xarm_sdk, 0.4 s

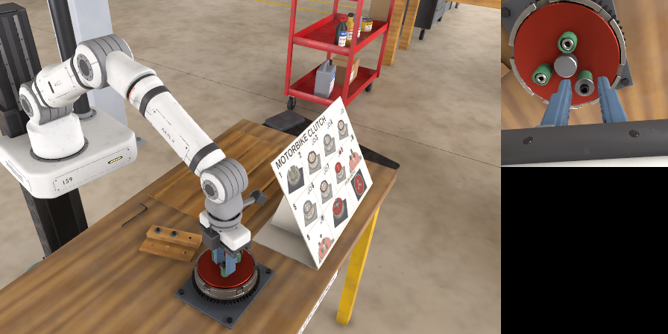R 749 36 105, -1 0 -100, 100 -7 -1, 29. Base. Camera 1215 -395 803, -56 60 -57, 72 69 3
arm.set_servo_cartesian([748.9, 36.4, 105.2, -179.3, -0.2, 86.1])
arm.set_gripper_position(222)
base.move(0.0, 0.0, 0.0)

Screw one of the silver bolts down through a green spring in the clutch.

arm.set_servo_cartesian([749.1, 36.0, 104.8, -179.6, -0.6, 117.9])
arm.set_gripper_position(0)
base.move(-0.1, 0.0, 0.0)
